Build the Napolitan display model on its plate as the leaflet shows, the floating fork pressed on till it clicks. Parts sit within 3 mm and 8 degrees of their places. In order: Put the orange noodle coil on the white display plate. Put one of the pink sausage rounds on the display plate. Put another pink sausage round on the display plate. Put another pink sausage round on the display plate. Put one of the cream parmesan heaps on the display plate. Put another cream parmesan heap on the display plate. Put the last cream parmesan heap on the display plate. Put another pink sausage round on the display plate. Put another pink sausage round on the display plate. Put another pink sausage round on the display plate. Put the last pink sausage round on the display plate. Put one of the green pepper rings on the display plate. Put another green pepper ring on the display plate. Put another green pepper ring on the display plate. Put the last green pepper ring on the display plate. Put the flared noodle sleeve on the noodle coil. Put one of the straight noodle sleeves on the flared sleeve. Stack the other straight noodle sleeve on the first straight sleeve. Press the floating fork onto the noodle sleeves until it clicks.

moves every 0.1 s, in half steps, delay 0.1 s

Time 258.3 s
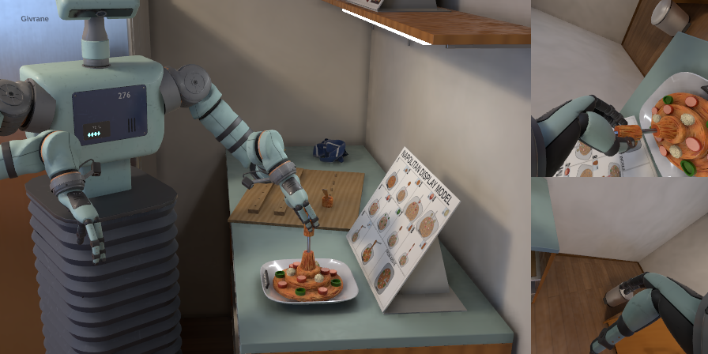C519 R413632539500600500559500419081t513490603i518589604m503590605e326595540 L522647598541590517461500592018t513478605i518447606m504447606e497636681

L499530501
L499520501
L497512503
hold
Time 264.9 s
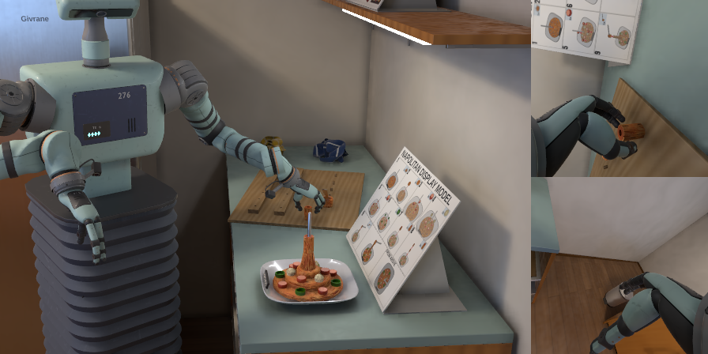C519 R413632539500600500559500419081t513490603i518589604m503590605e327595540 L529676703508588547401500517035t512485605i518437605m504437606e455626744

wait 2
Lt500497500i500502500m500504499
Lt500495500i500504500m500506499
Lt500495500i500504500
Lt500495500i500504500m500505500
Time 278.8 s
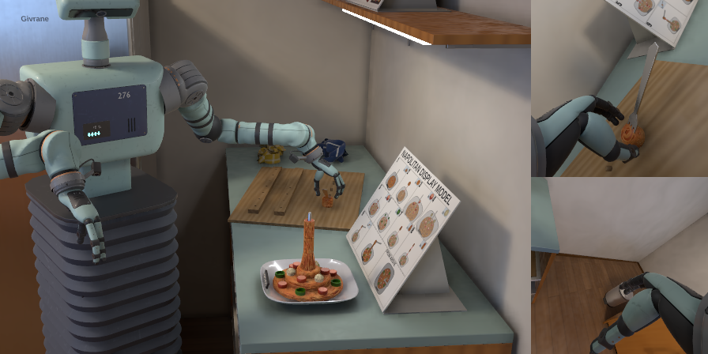C519 R413632539500600500559500419081t513490603i518589604m503590605e327595540 L546675732499600500404499528045t512490605i518432605m504432605e452624746

L497518500
L499508499
hold
hold
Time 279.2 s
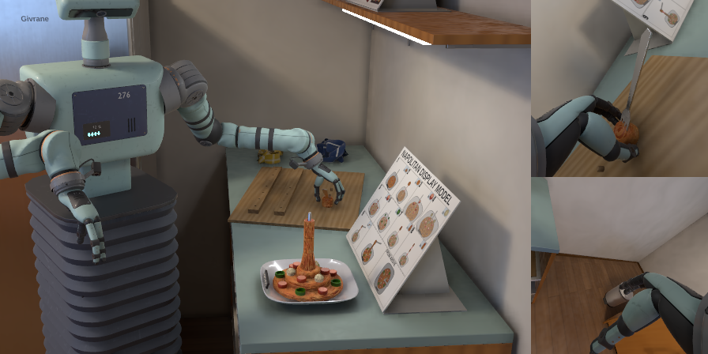C519 R413632539500600500559500419081t513490603i518589604m503590605e327595540 L546678732500600500404499528044t512489605i518432605m504432605e452627744

Lt500497500i500503500m500503500
Lt500495500i500505500m500505500
Lm500505500
Lt500495500i500505500m500505500
Lt500496500i500506500m500505500
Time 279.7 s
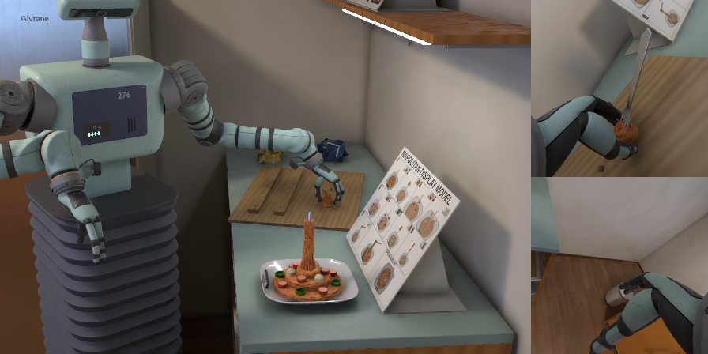C519 R413632539500600500559500419081t513490603i518589604m503590605e327595540 L546678732499600500404499528035t512485605i518436605m504437605e452627744

Lt500496500m500505500
Lt500496500i500506500m500505500
Lt500498500i500503500m500505500
Lt500499500i500501500m500501500
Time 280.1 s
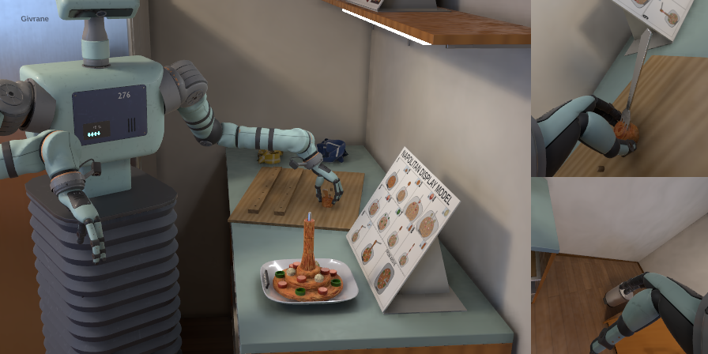C519 R413632539500600500559500419081t513490603i518589604m503590605e327595540 L546678732499600500404499528027t512482605i518442606m504442606e452627744

Lt501484496i499510497m500504498
Lt503470489i499519493m500509496
Lt504466485i499522491m500511495
L497494500t504467486i499522492m500512496
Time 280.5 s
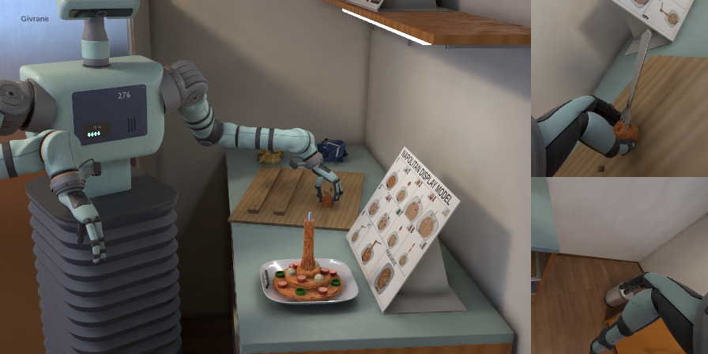C519 R413632539500600500559500419081t513490603i518589604m503590605e327595540 L546678732499600500404499528023t513479604i518443605m503444605e452627744

L497486500
L500476500i498523491
L500470500
L498468496
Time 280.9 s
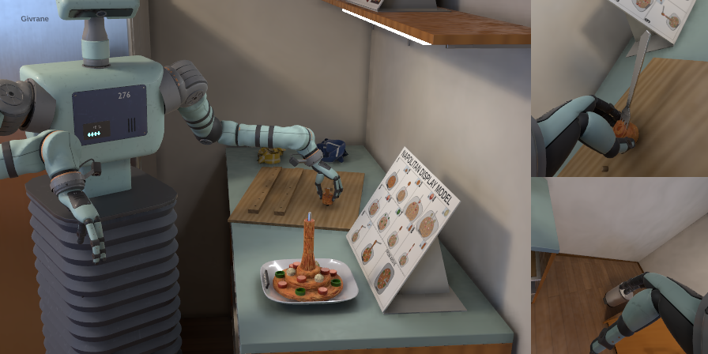C519 R413632539500600500559500419081t513490603i518589604m503590605e327595540 L546675732500600500404500528022t513479604i518443605m503444605e452625745

L499458477
L500446456
L500444435499498499500t504467485i499524490m501512495e511494502
L501446416t504464482i499526488m501513494e521502495
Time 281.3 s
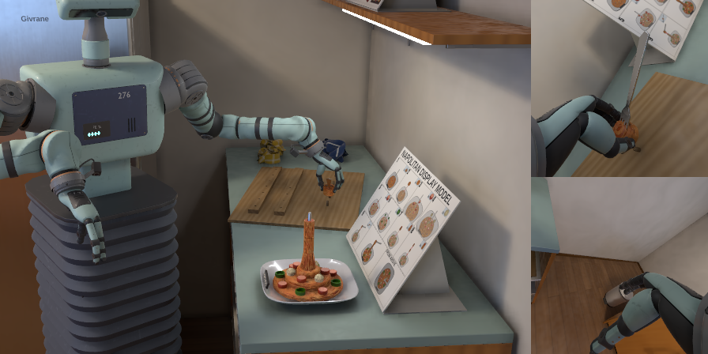C519 R413632539500600500559500419081t513490603i518589604m503590605e327595540 L546666725500600500404500528022t513479604i518443605m502444605e452622747

L502452407500498500500
L503456402
L500458402i499526489
L497458402499498501500
